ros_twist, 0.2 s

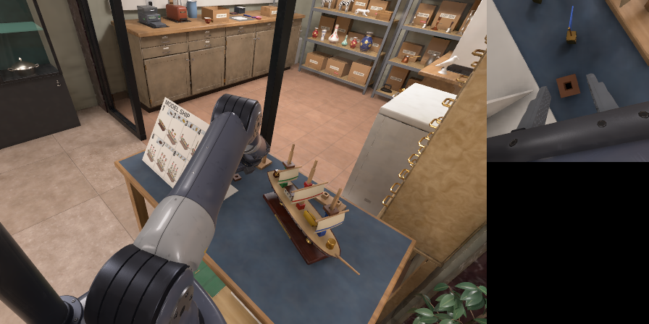R 629 361 804, 12 47 -87, 97 -25 0, 54. Base. Camera 20 -192 1506, 59 52 -62, 70 -71 8

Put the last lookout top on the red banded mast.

twist: {linear: {x: -0.004, y: 0.008, z: -0.067}, angular: {x: 0.00, y: 0.00, z: 0.00}}
gripper: {position: 0.054}
cmd_vel: {linear: {x: 0.000, y: 0.000}, angular: {z: 0.00}}
